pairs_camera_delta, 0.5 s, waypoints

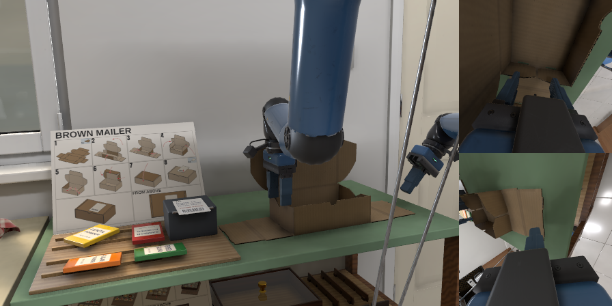R 518 103 1143, -57 82 -3, 73 53 43, 0. L 131 116 1030, 4 98 18, 32 16 -93, 64. Base. Camera 376, -4 -98 -17

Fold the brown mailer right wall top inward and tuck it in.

R: position x=+14 y=+9 z=+18 rotation rx=-4.5 ry=+3.2 rz=+0.3 | L: position x=+2 y=+8 z=-1 rotation rx=-0.7 ry=+0.1 rz=+0.0 grip=+1 | base forward=+0 left=+0 turn_left=+0.0
